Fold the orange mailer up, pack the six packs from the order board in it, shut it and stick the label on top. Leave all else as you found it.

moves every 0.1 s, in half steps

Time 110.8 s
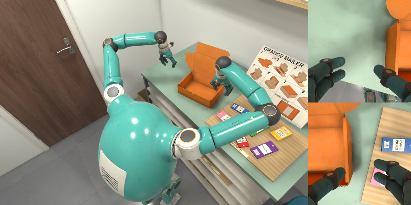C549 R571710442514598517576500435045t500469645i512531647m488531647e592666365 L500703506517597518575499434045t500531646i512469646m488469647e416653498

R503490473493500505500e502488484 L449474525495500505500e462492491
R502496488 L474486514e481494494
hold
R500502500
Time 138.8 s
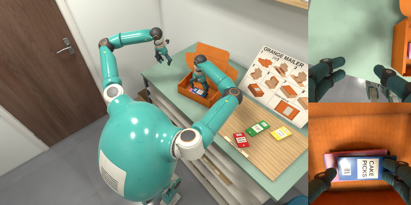C549 R545736473501600499576499435073t500454645i512544646m488544646e571682404 L493699509515598516575499434045t500531646i512469646m488469647e411652497

R502430500t500483500i500518500m500518500
R509412493500496502500t500486500i500516500m500516500
R533426471500488500500i500509499
R556454450500482500500
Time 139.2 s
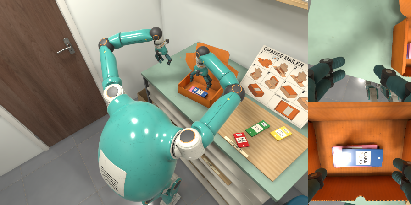C549 R548720471500600500578500438108t500437646i512562647m488562647e573674401 L493699509515598516575499434045t500531646i512469646m488469647e410651497

R572484438500478500500
R578498433500474500500
R580506431500474500500
R578508431498474500500
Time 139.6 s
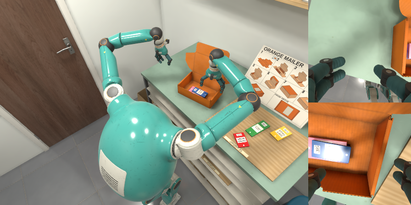C549 R564718456500600501588500453110t500436646i512563647m488563647e585674386 L493699509515598516575499434045t500531646i512469646m488469647e411652497

R578508431498474500500
R580508431500474500500
R580508431500474500500
R578506431500474500500
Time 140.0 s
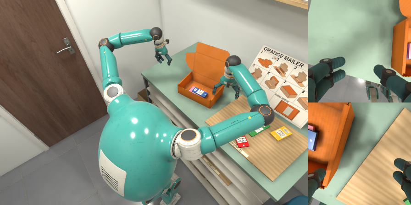C549 R579720443500600501595500469110t500436646i512563647m488563647e592675369 L493699509515598516575499434045t500531646i512469646m488469647e410652497

R578506431500474500500
R580508431500474500500
R578508431498474498500e507490432
R578508431498474498500
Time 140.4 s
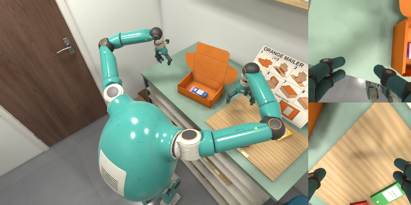C549 R598722426500600500600500490110t500436646i512563647m488563647e595675353 L493699509515598516575499434045t500531646i512469646m488469647e410651497

R580506433500474500500
R580510431500474500500
R580508431500474498500
R578508431500474498500
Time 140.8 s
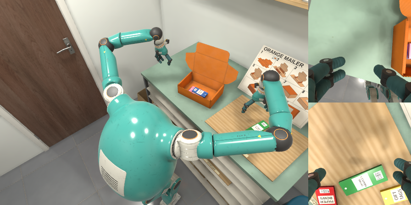C549 R614723411500600500600500510110t500436646i512563647m488563647e595674340 L493699509515598516575499434045t500531646i512469646m488469647e410651496

R578506431500474500500
R578506431500474500500
R578508433500474498500
R574508436500474498500
